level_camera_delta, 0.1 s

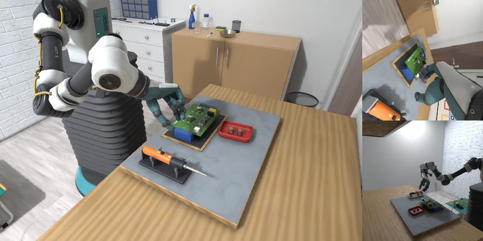R -21 351 499, 49 84 -24, 44 0 90, 39, tips 15 19 124, 24 74 126, 6 73 125, -10 40 66, -22 39 60. Base. Camera 475, -1 58 82, 100 1 0

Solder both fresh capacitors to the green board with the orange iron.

R484505460501505502491t501505500i500497500m500498500r500500499l500500500 B500500500
